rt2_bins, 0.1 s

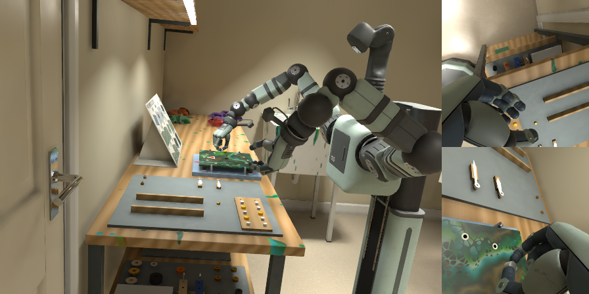R 498 -359 92, 0 0 -100, 73 68 0, 2, tips 15 27 90, 15 47 92, 5 37 56, -8 35 50. L 473 335 268, 56 -79 -24, 14 -19 97, 25, tips 12 -21 105, 18 -58 106, 4 -58 106, -10 -58 102. Base. Camera 622 1201 500, -8 -97 -24, -99 5 9

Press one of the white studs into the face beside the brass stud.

0 131 110 128 128 128 128 255 128 128 128 128 127 128 128 128 128 128 128 128 128 128 128 128 128 128 176 128 128 128 128 128 128 128 128 128 128 128 128 128 128 128
